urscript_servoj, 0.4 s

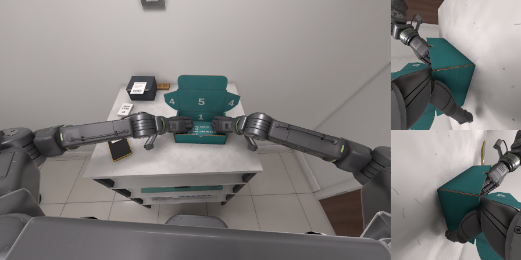R joints 58 50 -79 119 38 -44 -30, 504 -93 869, 70 -10 -71, -1 99 -15, 40, tips 13 17 104, 13 77 105, 3 63 105, -10 62 102, -23 64 92. L joints 62 53 -86 121 33 -37 -19, 494 94 868, 69 6 -72, -2 100 6, 81, tips 13 7 103, 18 -90 104, 4 -89 105, -10 -90 102, -24 -88 86. Torso joints 695. Base. Camera 122 4 1356, 59 3 -81, 6 -100 0
servoj([1.0060, 0.8782, -1.3839, 2.0813, 0.6710, -0.7676, -0.5184]) # right
rq_move(128) # right
set_thumb([0.013, 0.017, 0.104]) # right
set_index([0.013, 0.077, 0.105]) # right
set_middle([0.003, 0.063, 0.105]) # right
set_ring([-0.010, 0.062, 0.102]) # right
set_little([-0.023, 0.064, 0.092]) # right
servoj([1.0754, 0.9321, -1.5062, 2.1164, 0.5777, -0.6515, -0.3245]) # left
rq_move(0) # left
set_thumb([0.013, 0.007, 0.103]) # left
set_index([0.018, -0.090, 0.104]) # left
set_middle([0.004, -0.089, 0.105]) # left
set_ring([-0.010, -0.090, 0.102]) # left
set_little([-0.024, -0.088, 0.086]) # left
set_torso([0.695])
set_base([0.000, 0.000, 0.0000])

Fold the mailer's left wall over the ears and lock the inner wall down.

servoj([1.1067, 0.9026, -1.3472, 2.1592, 0.7797, -0.8751, -0.5294]) # right
rq_move(133) # right
set_thumb([0.013, 0.016, 0.104]) # right
set_index([0.018, 0.071, 0.106]) # right
set_little([-0.023, 0.063, 0.092]) # right
servoj([1.1830, 0.9701, -1.4779, 2.2033, 0.6913, -0.7367, -0.3539]) # left
rq_move(6) # left
set_thumb([0.013, 0.009, 0.104]) # left
set_index([0.022, -0.078, 0.107]) # left
set_little([-0.023, -0.088, 0.086]) # left
set_base([0.000, 0.000, -0.0003])
